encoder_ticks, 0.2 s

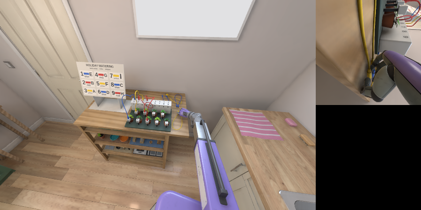R joints -7 75 149 62 -37 -139, 802 192 907, 78 2 -62, 0 100 4, 6, tips 17 30 103, 18 66 105, 6 36 87, -8 31 78, -19 32 70. Torso joints 700. Base. Head 18 43. Camera 35 198 1686, 70 23 -68, 31 -95 0
1967,2904,149,2757,1625,462,6,17,30,103,18,66,105,6,36,87,-8,31,78,-19,32,70,700,0,0,2048,2257,2533

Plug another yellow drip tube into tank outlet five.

1968,2902,150,2759,1625,459,6,18,31,104,18,65,105,6,36,86,-8,31,77,-18,33,70,700,0,0,2048,2257,2533
